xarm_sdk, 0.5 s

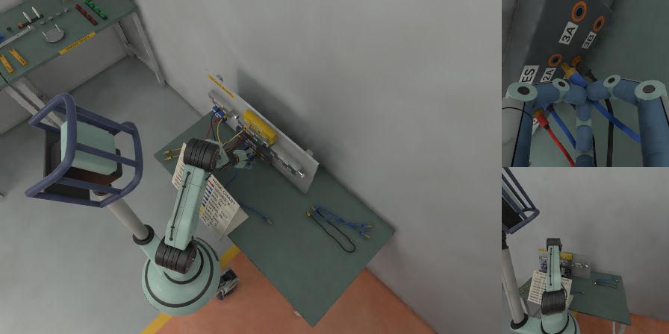R 541 210 859, 65 0 -76, -76 -2 -65, 2, tips 0 -8 131, 10 4 133, -8 3 134. Base. Camera 66 -338 2278, 28 32 -90, 72 -69 -2
arm.set_servo_cartesian([541.4, 209.5, 858.8, -139.1, -0.6, -89.1])
arm.set_gripper_position(11)
arm.move_thumb(0.0, -7.6, 131.3)
arm.move_index(10.5, 3.8, 133.3)
arm.move_middle(-7.6, 2.6, 134.0)
base.move(0.0, 0.0, 0.0)

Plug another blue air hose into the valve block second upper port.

arm.set_servo_cartesian([548.7, 209.4, 859.4, -137.9, -2.9, -86.5])
arm.set_gripper_position(0)
arm.move_thumb(0.0, -3.2, 128.5)
arm.move_index(0.5, 0.8, 126.2)
arm.move_middle(3.4, -1.5, 125.9)
